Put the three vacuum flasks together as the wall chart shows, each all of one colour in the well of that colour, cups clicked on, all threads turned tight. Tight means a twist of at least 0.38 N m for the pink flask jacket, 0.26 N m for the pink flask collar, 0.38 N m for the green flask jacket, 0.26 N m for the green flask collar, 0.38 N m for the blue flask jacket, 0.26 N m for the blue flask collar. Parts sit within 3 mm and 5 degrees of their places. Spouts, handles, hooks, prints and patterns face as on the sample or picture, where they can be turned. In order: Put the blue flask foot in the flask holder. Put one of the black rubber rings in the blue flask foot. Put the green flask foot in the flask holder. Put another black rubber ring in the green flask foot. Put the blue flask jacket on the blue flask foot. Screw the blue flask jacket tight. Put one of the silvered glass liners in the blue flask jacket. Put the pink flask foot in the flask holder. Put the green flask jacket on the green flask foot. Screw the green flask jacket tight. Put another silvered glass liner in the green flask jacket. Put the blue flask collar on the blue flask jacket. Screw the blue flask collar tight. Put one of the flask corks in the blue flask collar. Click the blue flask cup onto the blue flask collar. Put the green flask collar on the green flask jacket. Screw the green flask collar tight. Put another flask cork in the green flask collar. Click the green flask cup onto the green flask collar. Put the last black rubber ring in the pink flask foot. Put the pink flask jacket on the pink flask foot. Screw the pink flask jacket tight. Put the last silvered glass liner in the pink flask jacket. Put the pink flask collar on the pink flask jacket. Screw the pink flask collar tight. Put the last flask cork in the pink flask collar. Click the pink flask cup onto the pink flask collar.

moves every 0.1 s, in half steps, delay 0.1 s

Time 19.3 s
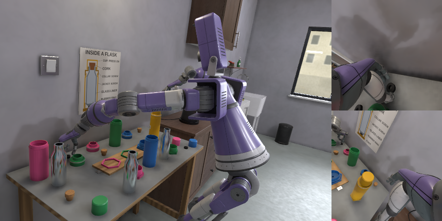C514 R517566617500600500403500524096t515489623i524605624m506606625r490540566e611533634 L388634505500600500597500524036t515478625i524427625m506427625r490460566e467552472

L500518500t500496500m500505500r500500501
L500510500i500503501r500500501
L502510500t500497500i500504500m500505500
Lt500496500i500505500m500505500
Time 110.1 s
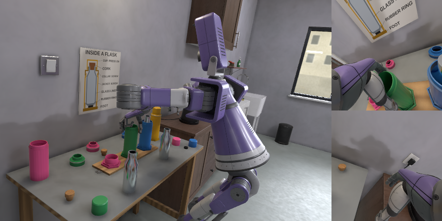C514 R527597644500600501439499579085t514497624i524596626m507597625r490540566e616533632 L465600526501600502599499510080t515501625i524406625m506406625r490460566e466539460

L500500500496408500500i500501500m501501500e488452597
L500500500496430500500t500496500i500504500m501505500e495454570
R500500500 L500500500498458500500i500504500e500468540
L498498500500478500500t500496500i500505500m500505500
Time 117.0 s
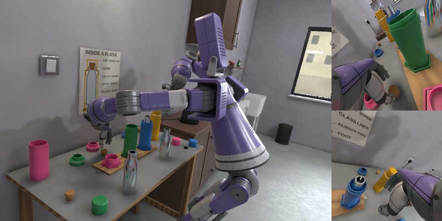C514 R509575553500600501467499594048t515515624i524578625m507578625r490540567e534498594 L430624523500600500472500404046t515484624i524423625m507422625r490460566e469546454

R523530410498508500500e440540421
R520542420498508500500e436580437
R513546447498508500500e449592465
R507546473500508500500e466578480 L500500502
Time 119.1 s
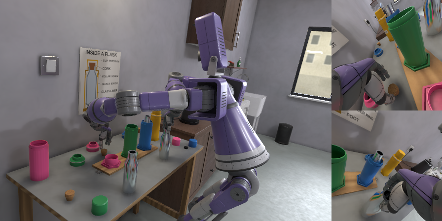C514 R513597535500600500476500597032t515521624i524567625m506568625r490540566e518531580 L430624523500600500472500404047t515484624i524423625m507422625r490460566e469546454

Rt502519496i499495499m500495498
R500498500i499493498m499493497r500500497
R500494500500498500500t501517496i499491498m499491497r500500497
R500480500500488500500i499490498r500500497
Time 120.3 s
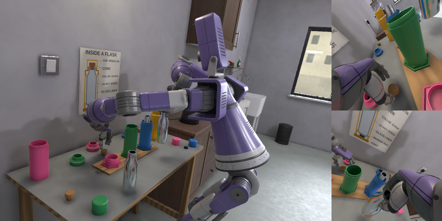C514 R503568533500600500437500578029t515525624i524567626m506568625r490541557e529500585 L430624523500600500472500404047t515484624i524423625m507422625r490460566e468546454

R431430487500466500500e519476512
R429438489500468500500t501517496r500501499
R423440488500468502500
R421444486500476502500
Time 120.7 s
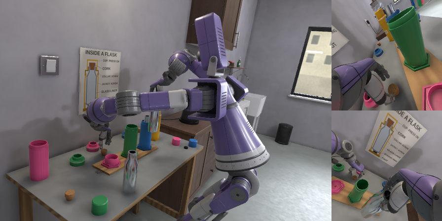C514 R488554530500600500420500560029t515524624i524567626m506568625r490543556e532496586 L430624523500600500472500404047t515484624i524423625m507422625r490460566e469546454

R419450486500486500500
R419466484
R423482484500498502500
R445506488
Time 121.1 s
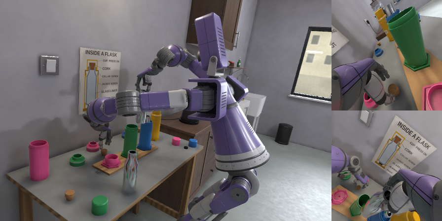C514 R471544527501600500415501552029t514524624i524567626m506568625r490543555e528497579 L430624523500600500472500404047t515484624i524423625m507422625r490460566e468546454

R470524495
R490520499
R498508500
hold
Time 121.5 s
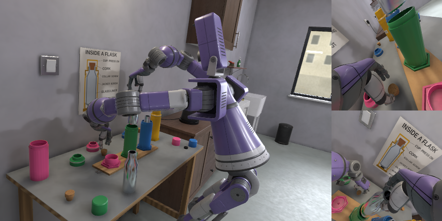C514 R465547526500600500415500552029t514524624i524567626m506568625r490543555e526500578 L430624523500600500472500404047t515484624i524423625m507422625r490460566e469546454

hold
hold
hold
R500504498
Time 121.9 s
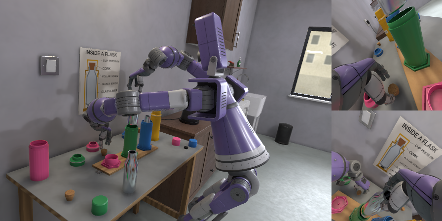C514 R465548526500600500415500552029t514524624i524567626m506568625r490543555e526500578 L430624523500600500472500404047t515484624i524423625m507422625r490460566e468546454

R500512496502500500500
R500520498
R500530500502500500500
R500548500
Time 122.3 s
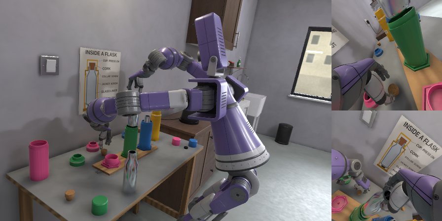C514 R465551526500600501415499552029t514524624i524567626m506568625r490543555e525501577 L430624523500600500472500404047t515484624i524423625m507422625r490460566e468546454

R500566500e483542508
R500582500e477564512
R500590500e475580511
R502592498e479582510 Le500498500
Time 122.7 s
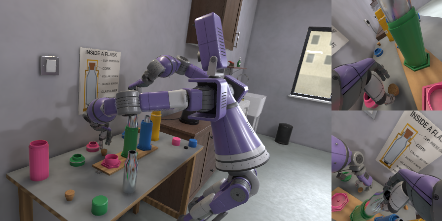C514 R465567526500600501415499552029t514524624i524567626m506568625r490543555e521514579 L430624523500600500472500404047t515484624i524423625m507422625r490460566e468546454

R500580500e483576504
R500566500e489570505
R502554500e493564505
R502536500e498540504
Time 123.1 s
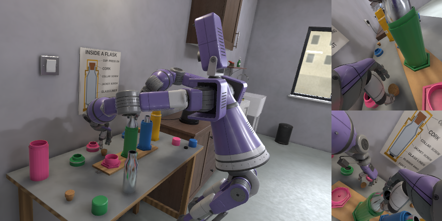C514 R465583526500600501415499552029t514524624i524567626m506568625r490543555e518530581 L430624523500600500472500404047t515484624i524423625m507422625r490460566e468546454

R500522500t503518496e498518498
R500510498e500514500
R500506498e500518502
R500502500
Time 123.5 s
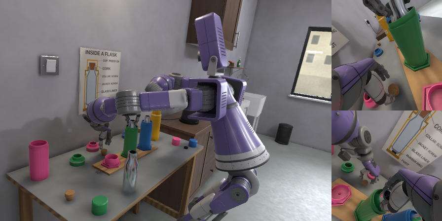C514 R465588526499600501415499552028t515524624i524567626m506568625r490543555e518534581 L430624523500600500472500404047t515484624i524423625m507422625r490460566e468546454

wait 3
Rt501509498i499496499m500496499
Rt500499500i500499500m500499500
Ri500501500m500501500
R500498500500502500500t500499500i500502500m500502500
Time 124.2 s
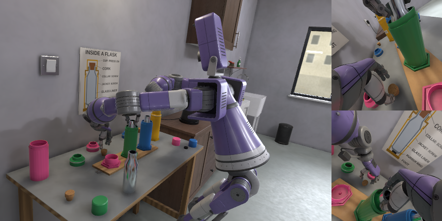C514 R465588526500600501415499552031t515522625i524567626m506569625r490543555e518534581 L430624523500600500472500404047t515484624i524423625m507422625r490460566e468546454

R500482500500516500500t500499500i500503500m500503500
R500460500500530500500t500498500i500503500m500503500
R504434500500536500500t500493500i500509500m500508500r500499504e495456469
R508414505500536500500t500499500i500503500m500501500r500499505e503420472 L500500502t500502500i500497500m500498500
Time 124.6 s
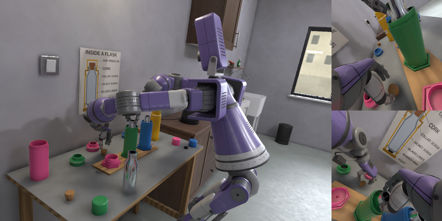C514 R465582526500600501423499564036t515521625i524571626m506572626r490543555e517529576 L430624523500600500472500404047t515484624i524423625m507422625r490460566e468546454

R522410516500536500500t500495500i500506500m500505500r500499505e512402485 L504496517t500508500i500492500m500492500
R539422528500536500500t500492500i500509500m500508500r500499506e524398496 L510494535t500513500i500487500m500487500
R560452542500538498500t500486500i500514500m500514500r500499505e531412513 L516490560t500517500i500484500m500484500
R575488552500536498500r500499504e527452535 L518486574i500488500
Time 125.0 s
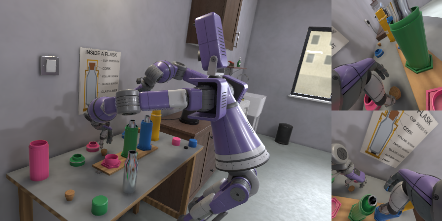C514 R471565530499600501444499583053t515513625i524581626m506581626r490541563e522509576 L432623528500600500472500404066t515493624i524413626m507412625r490460566e467545458

R581514557500538500500e519484546 L521482589500496500500
R577536554500536498500 L523484591500490500500
R575548552500536498500r500500501 L523484593500480500500
R575552550500538498500e512510539 L523482593502472500500
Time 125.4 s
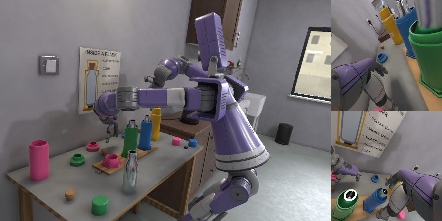C514 R488568541500600501468499595070t515504625i524589626m506589626r490540565e525508585 L436620547500600500477500403085t515503624i524403626m507404625r490460566e465542469

R577556550500538498500e519484528 L524482595502468500500
R577556550500538498500e524462517 L525482593500466500500
R573552550498536498500e522470516 L525482591500466500500
R575552550498538498500e517494528 L524486595502466500500
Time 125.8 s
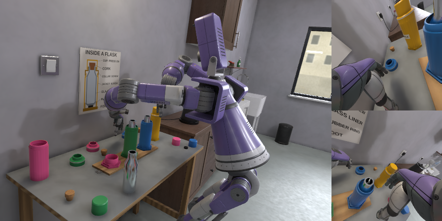C514 R504580552500600501496499600070t515504625i524589626m506589626r490540566e530503590 L442616567500600500501500400085t515503624i524403626m507404625r490460566e465534484

R575552552500538498500 L522494595500466500500e519468592
R575554552500538498500 L523498593500466500500e525480593
R573552550500536500500e515540552 L523512585500466500500e529496589
R573550548500536500500e519544554 L518522576502466500500e532510584
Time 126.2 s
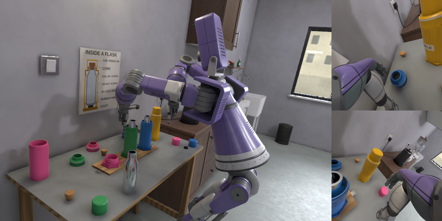C514 R521591563500600500524500597070t515504625i524589626m506589626r490540566e533509600 L447615587500600500526500403085t515503624i524403626m507404625r490460566e470530504

R572550548500536498500 L513534550500466500500e529512565
R572550548500536498500 L505532527500468500500e522512542
R573552548500536500500 L501522508502480500500e512506523
R573550548500536500500 L500508502e503502508
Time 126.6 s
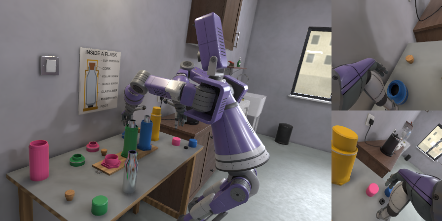C514 R537602573501600500549500587070t515504625i524589626m506589626r490540566e539517611 L449621596500600500547500412085t515503624i524403626m507404625r490460566e475532514

R573550550500538500500
R571550550500536500500e564552561
R570548545500536500500e585570569
R568546543500536498500e598576562
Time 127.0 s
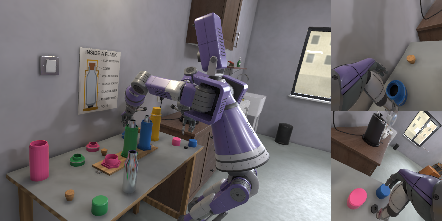C514 R552613584500600499571501570070t515504625i524589626m506589626r490540566e553528625 L449621597500600501548501412085t515503624i524403626m507404625r490460566e475532514

R556540538500538498500e597560550
R539528528502534500500e579542532
R521514514502520500500
hold
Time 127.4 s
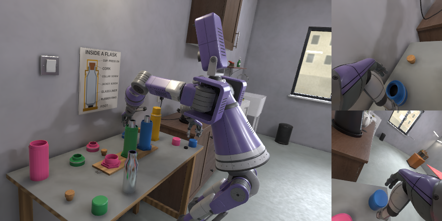C514 R563621591500600500587500549070t515504625i524589626m506589626r490540566e570538633 L449622597500600501548501412085t515503624i524403626m507404625r490460566e475532514

hold
R498498500500500500500
L500504500t500499500i500499500
L500520500i500501500e498522498
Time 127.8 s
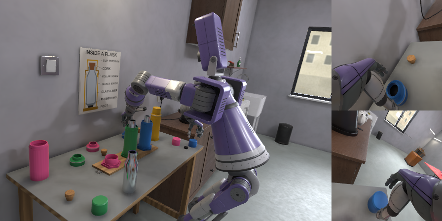C514 R563621591500600500587500548070t515504625i524589626m506589626r490540566e570538633 L449622596500600501548501412085t515503624i524403626m507404625r490460566e475532514

L500536498498500500500t500497500i500502500m500503500e498538498
L498548498t500496501i500501500m500502500e500552498
L500550500t500489501i500504501m500505500r500500498e502556498
L500544500t500496500i500504500r500500499e502548498
